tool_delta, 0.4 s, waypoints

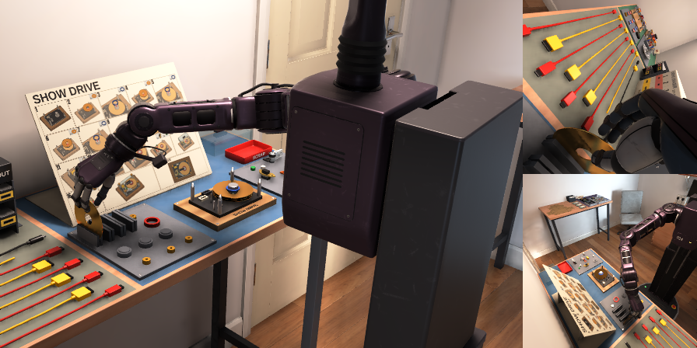R -305 652 1250, -26 94 23, -66 0 -75, 16, tips 13 25 105, 20 54 105, 5 54 105, -8 33 55, -18 33 50. Base. Camera 754, 2 41 91, 100 -6 0

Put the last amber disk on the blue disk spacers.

R500499500500500500489t500507499i500495500m500495500l500500499 B500500500
